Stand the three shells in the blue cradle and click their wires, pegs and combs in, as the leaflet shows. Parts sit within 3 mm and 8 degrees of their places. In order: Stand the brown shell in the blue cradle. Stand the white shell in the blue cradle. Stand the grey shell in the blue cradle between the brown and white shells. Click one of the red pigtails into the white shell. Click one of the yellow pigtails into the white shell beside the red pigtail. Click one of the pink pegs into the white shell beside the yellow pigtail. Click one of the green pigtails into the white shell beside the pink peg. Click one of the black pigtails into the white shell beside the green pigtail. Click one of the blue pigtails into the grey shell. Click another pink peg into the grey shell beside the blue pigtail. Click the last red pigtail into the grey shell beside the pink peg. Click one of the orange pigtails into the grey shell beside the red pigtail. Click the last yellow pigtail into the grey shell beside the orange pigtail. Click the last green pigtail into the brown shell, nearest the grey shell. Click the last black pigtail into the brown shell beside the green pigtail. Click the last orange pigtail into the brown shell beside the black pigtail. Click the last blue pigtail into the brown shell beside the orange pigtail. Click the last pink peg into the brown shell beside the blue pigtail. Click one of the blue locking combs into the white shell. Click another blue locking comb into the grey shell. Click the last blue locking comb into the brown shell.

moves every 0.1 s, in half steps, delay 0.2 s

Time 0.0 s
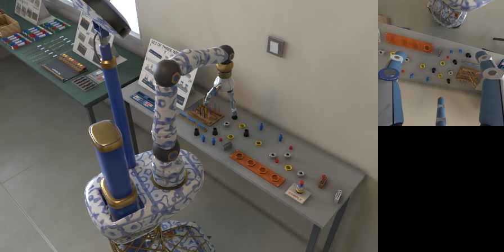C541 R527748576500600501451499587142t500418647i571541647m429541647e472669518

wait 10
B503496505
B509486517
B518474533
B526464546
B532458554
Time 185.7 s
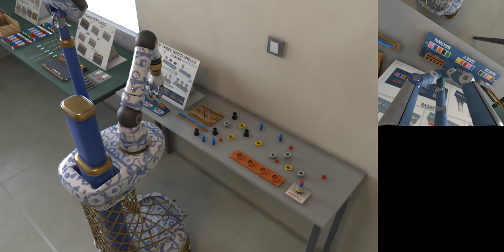C541 R442804672500600500429500571000t500495646i506504646m492504646e444686612

R501506502
R501506502
R500506500
hold
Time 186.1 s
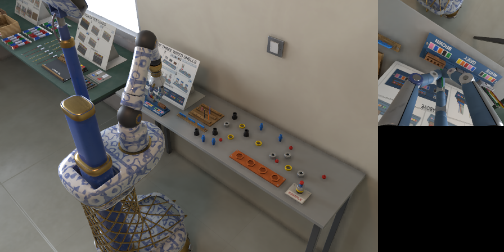C541 R442805672500600501429500571000t500495646i506504646m492504646e444687612

R500502500
hold
hold
R500508500
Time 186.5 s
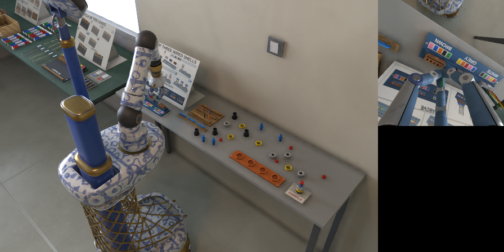C541 R442806672500600501429500571000t500495646i506504646m492504646e444687613

R500518500
R500520500
R500516500i489497494m511496494
R500514500
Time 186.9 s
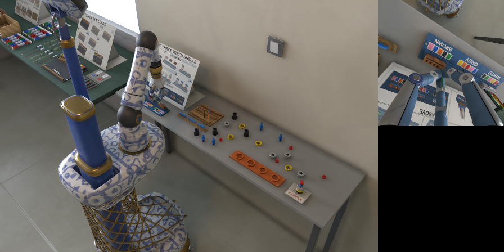C541 R442809672500600501429500571000t500495646i506504646m492504646e444688614

R500516500
R500516500
hold
Rt500507496i491494494m510495495
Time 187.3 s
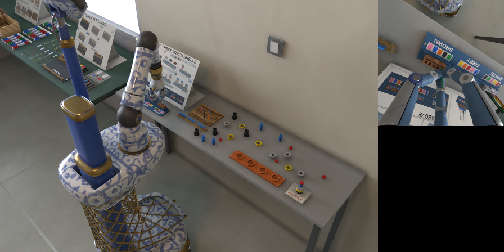C541 R442810672500600501429500571000t500495646i506504645m492504645e444689615

hold
Rt500505497i493496496m507496496
R499508498t500502499i497499499m503499499
R499506498t500499500i500501500m500501500
R500506500t500499500i501501500m499501500
Rt500498500i502501500m499501500
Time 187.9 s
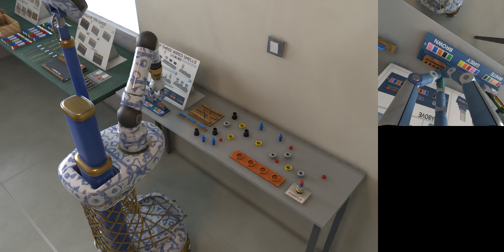C541 R442810672500600501429500571000t500494646i507504645m491504645e444689615

R500504500t500498500i502502500m498501500
Rt500497500i503502500m498502500
Rt500497500m497502500
Ri501501500m499501500
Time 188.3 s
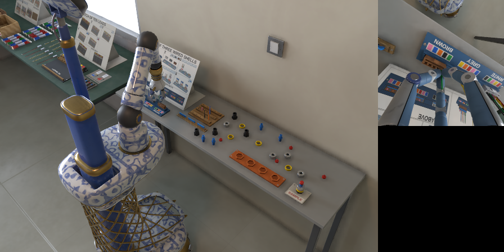C541 R442811672500600501429500571006t500491646i509505645m489505645e444689615

Rt500497501i501501501
Rt500497501i501501501m500500501
R500496500m500501501
R500484500t500498500
R502468499i501500500
